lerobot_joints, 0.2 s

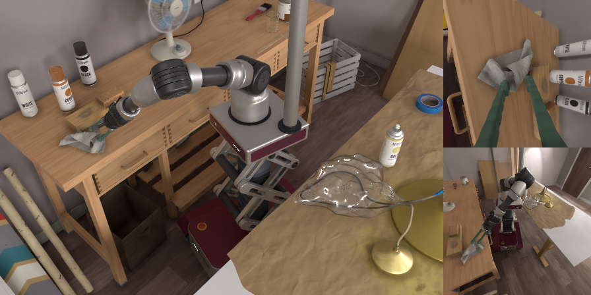R joints -22 60 -50 112 -19 -5 -6, 584 -276 915, 32 -63 -71, 31 -64 71, 36. Torso joints 239. Camera 789 1157 2111, -34 -64 -69, -87 50 -3
{"j1.pos": -22.2, "j2.pos": 59.5, "j3.pos": -49.7, "j4.pos": 112.4, "j5.pos": -18.7, "j6.pos": -5.3, "j7.pos": -6.0, "grip.pos": 38, "t1.pos": 238.6}

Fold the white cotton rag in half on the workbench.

{"j1.pos": -21.5, "j2.pos": 60.1, "j3.pos": -49.4, "j4.pos": 111.8, "j5.pos": -18.7, "j6.pos": -5.5, "j7.pos": -6.0, "grip.pos": 38, "t1.pos": 238.6}
